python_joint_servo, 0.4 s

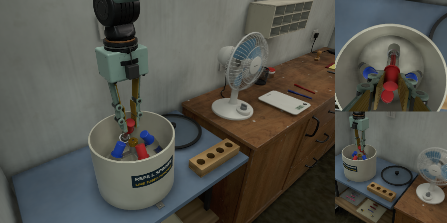R joints -10 40 98 0 43 11, 816 139 246, 0 0 -100, -1 -100 0, 29. Torso joints 163. Camera 262 418 658, 67 -53 -52, -62 -79 0
arm.servo_j([-0.175, 0.695, 1.708, 0.002, 0.743, 0.186])
arm.gripper.move(0.029)
torso.move(0.163)

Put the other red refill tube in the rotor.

arm.servo_j([-0.169, 0.764, 1.669, 0.000, 0.707, 0.183])
arm.gripper.move(0.000)
